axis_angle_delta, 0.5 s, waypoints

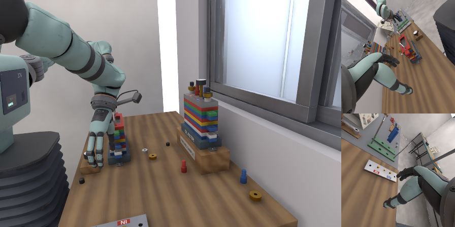R 399 -306 943, 0 1 -100, -40 -92 -1, 71, tips 13 -3 104, 20 81 105, 5 81 105. L 413 259 1041, 0 0 -100, -31 95 0, 71, tips 13 2 104, 20 -81 105, 5 -81 105. Base. Camera 450 -800 1180, 23 93 -28, 97 -25 -5

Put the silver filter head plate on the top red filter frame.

right position: -0.9 -10.9 -6.8; rotation: -0.02 -0.01 1.00 22.8; gripper: 7.1; thumb: 0.0 -0.1 0.0; index: 0.0 0.0 0.0; middle: 0.0 0.1 0.0
left position: 0.0 -0.1 0.0; rotation: 1.00 0.08 0.06 0.1; gripper: 7.1; thumb: 0.0 0.1 0.0; index: 0.0 0.0 0.0; middle: 0.0 -0.1 0.0
base: 0.0 0.0 0.0
